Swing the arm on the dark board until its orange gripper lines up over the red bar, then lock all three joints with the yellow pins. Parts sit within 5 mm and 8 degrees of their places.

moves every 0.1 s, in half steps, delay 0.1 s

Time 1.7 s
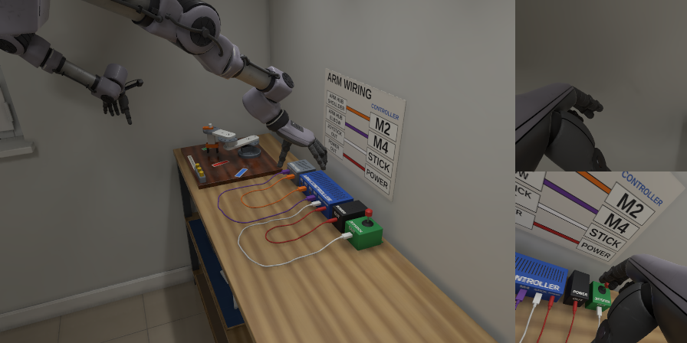C528 R526631500503600503600497496096t515488623i526605624m505606625r484606622l460602603e466529446 L366631617504599513555508417096t515512623i526395624m505394625r484394622l460398603e324542545

hold
Lm500502500
Lm500519499r501511501l500502501
Lm500544485r504542494l505524507
Lm500554462r505562467l511553495
Li500501500m500539457r503548448l512559467
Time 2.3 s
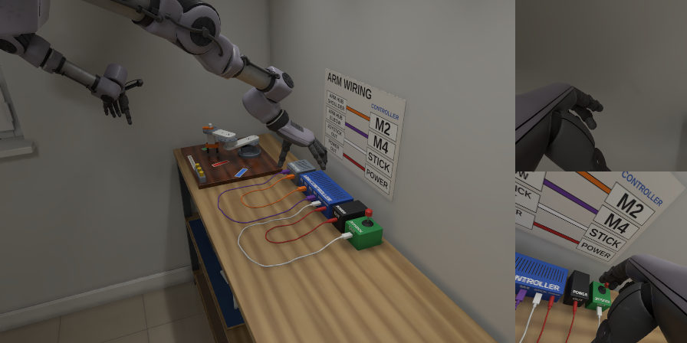C528 R526631500503600503600497496096t515488623i526605624m505606625r484606622l460602603e466529446 L366631617504599513555508417085t515512623i526395624m505430616r487426619l464415609e324542545

Lm500516471r501520459l507535454
Lr500503479l501508468
Li500499500m500501494r500500492l499498486
Li500501501m500500495l500499494
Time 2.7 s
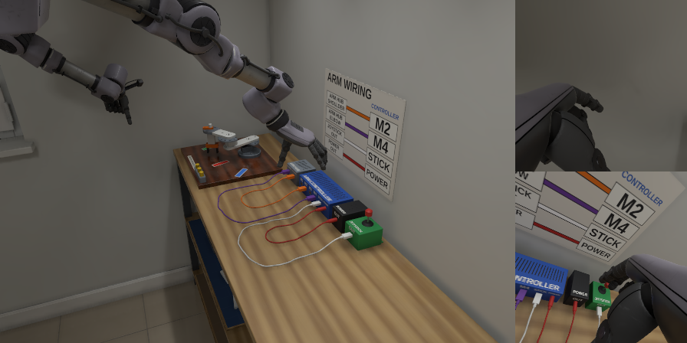C528 R526631500503600503600497496096t515488623i526605624m505606625r484606622l460602603e466529446 L366631617504599513555508417071t515512623i526396624m505457578r489460569l473462564e324542545

R506510490502504498500 L512500502496502498500t500497501i499508501
R516524474504510496500 L530502504488508496500t500493501i499512501
R525538456506512496500 L548500505480512494500t500490501i499512500
R527544444506514494500 L560498505476514492500t500490501i499510500
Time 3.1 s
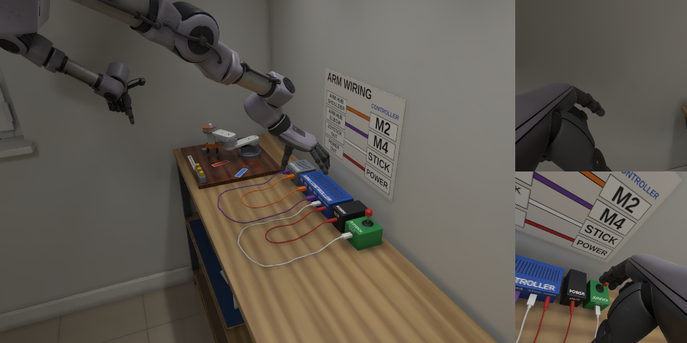C528 R528634497505600504600496492096t515488623i526605624m505606625r484606622l460602603e465533444 L370631617506600507552502415060t515507624i525406626m505457574r489460566l473462560e325542546

R531536432500516492500e467576455 L566494505476516488500t500490500i499510500
R535526419492518490500e469568458 L568492505478518488500t500490500i499510500
R539516407488518488500e475554460 L568486503480520488500t500490500i499510500
R542508401486518488500e483540462 L572484501480520486500t500490500i499510500
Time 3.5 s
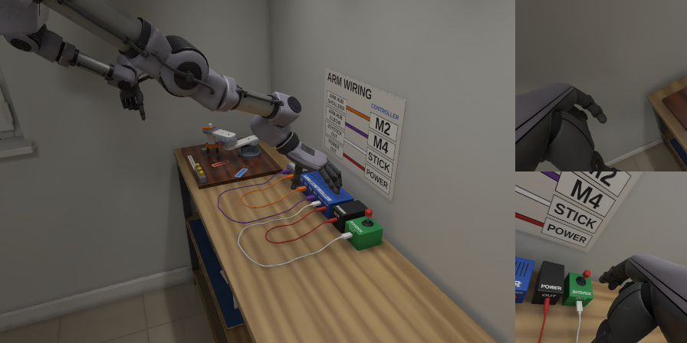C528 R535641482511599502598490481096t515488623i526605624m505606625r484606622l460602603e460546435 L384630618514598489541484410041t515494625i524419626m505457574r489460566l473462560e330542551

R536502397484520488500 L570478501482522484500t500490500i499511500
R534496398484520488500 L568478501484522484500t500491500i500505500
R532490394484520486500 L568472501484522482500t500492500i500505500
R530482398484518486500 L568470501486520482500t500492500
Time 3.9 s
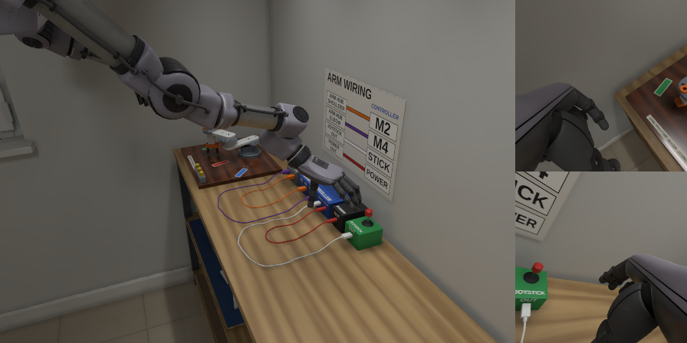C528 R543641459519598489593479468096t515488623i526605624m505606625r484606622l460602603e457555427 L399625617522594474524469408024t515482625i523430626m505457574r489460566l473462560e335541556

R524474400484520484500 L566466501488522482500t500492498i499513497m500500499r500500499l500500499
R522466398484520484500 L568462499490522480500t500500499i500501500m500500501r500500499l500501500
R515458404484520482500 L566460499492522480500t500499500m500500501r500499500
R513450404484522482500 L566458499492522480500r500500501
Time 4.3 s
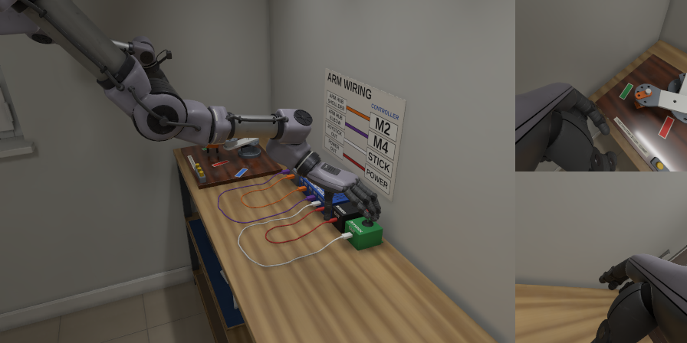C528 R549634437527593475584465459096t515488623i526605624m505606625r484606622l460602603e452562419 L414617617530588462504459409015t515476624i522436625m505457574r489460566l473463559e340538560

R509442412486522482500 L562454499494522480500
R505432414486522480500 L564450499496522478500l500499500
R499428422488522478500 L560450497496522478500
R495422426490522478500 L558446499498522476500
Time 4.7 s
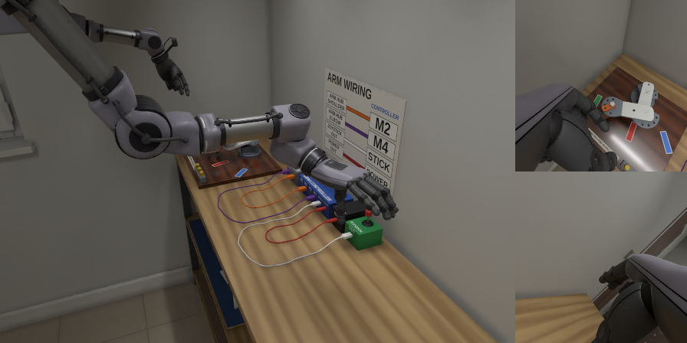C528 R550621418535586462571449451096t515488623i526605624m505606625r484606622l460602603e445567412 L428607616536581454482457411015t515475624i522433626m505457575r489460567l473463560e344536564

R491418434492522478500 L558442499500520476500
R483414438494524478500 L556440499500520476500
R479412444496524478500 L554438499500520476500
R475408448496522476500 L552436499502518474500
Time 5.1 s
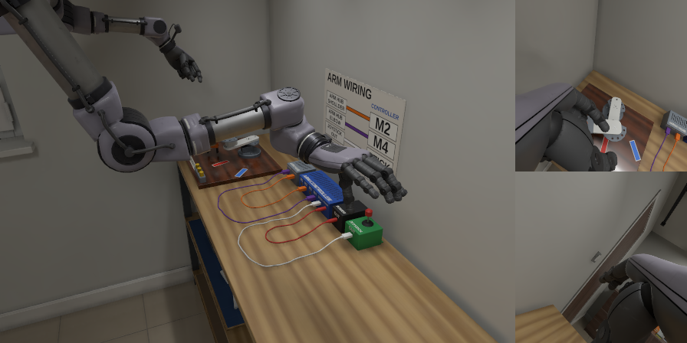C528 R548603403541578452552437443096t515488623i526605624m505606625r484606622l460602603e440571406 L440595615541575448462462416015t515475624i522433626m505457575r489460567l473462560e348533567

R469406452498522476500 L552434497504518474500
R463406455502524476500 L548434497504518476500
R461410461504524476500 L544436497504516476500
R459418465504522478500 L536442497506512478500
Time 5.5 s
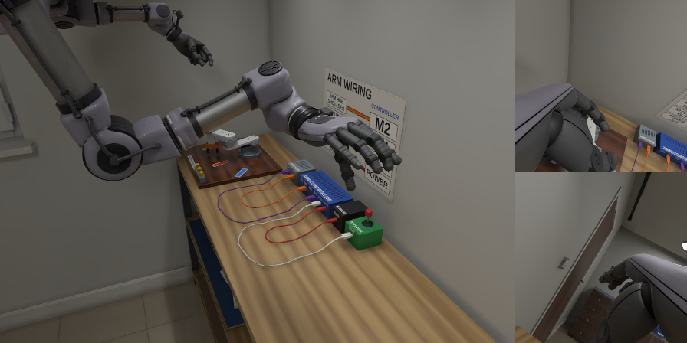C528 R541582393545570445531430435096t515488623i526605624m505606625r484606622l460602603e434573403 L451581615547568444445473421015t515475624i522433626m505457575r489460567l473462560e351529570

R462434473504518482500 L528454498504510482500
R470448480504514486500 L522462498504508486500
R482470488504508492500 L512478498502504492500
R492486494
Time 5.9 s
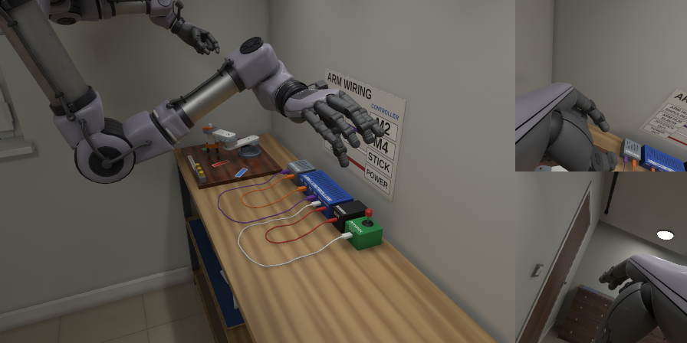C528 R534569388547567443514430430096t515488623i526605624m505606625r484606622l460602603e431574403 L457571614551565443437483424015t515475624i522433626m505457575r489460567l473462560e352527572

L502498500
hold
hold
B504501506
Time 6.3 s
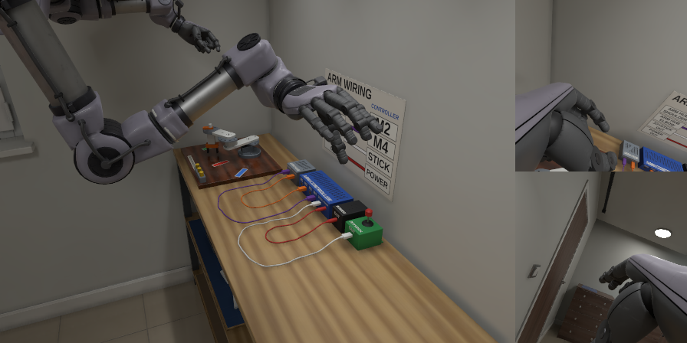C528 R533569387547567443514430429096t515488623i526605624m505606625r484606622l460602603e431574403 L457571614551564443437483424015t515475624i522433626m505457575r489460567l473462560e352526572

B513504521
B525507539
B534510552
R502500502 B537511558
